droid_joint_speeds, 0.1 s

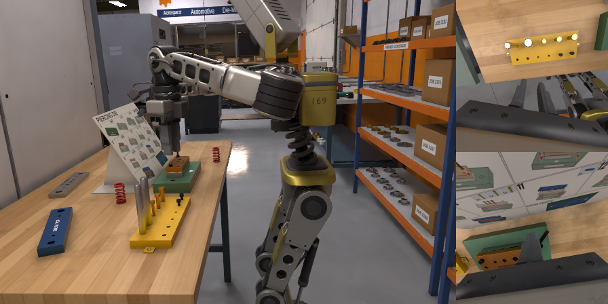R joints 85 27 -88 86 86 -89 57, 490 -104 970, 0 0 -100, 3 -100 0, 0. L joints 110 86 -93 117 99 -104 12, 334 385 1083, 0 0 -100, -34 -94 0, 23. Torso joints 449. Base. Camera 129 1194 1283, 8 -96 -25, -100 -7 -4

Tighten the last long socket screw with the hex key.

[0.00, 0.00, 0.00, 0.00, 0.00, 0.00, 0.00, 1.00, 0.00, 0.00, 0.00, 0.00, 0.00, 0.00, 0.00, 0.80, 0.000, 0.000, 0.000, 0.00]
